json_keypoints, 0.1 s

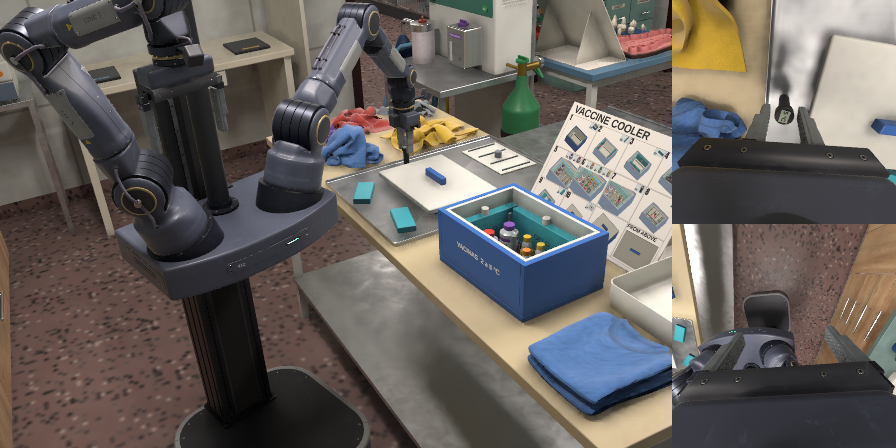R 330 -200 504, 0 0 -100, 0 -100 0, 110. L -116 697 65, 0 0 -100, 98 -22 0, 36. Base. Camera 1310 -645 883, -71 52 -48, 63 77 -10
{"right": {"points": [330.1, -199.7, 624.4, 330.0, -134.9, 504.3, 329.9, -264.9, 504.5]}, "left": {"points": [-116.1, 697.1, 185.1, -88.4, 691.0, 65.2, -143.4, 703.5, 65.1]}, "base": [0.0, 0.0, 0.000]}

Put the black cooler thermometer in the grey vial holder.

{"right": {"points": [329.9, -199.9, 624.4, 329.8, -135.1, 504.4, 329.8, -265.1, 504.5]}, "left": {"points": [-115.6, 697.0, 185.2, -105.5, 695.0, 65.2, -125.4, 699.5, 65.2]}}
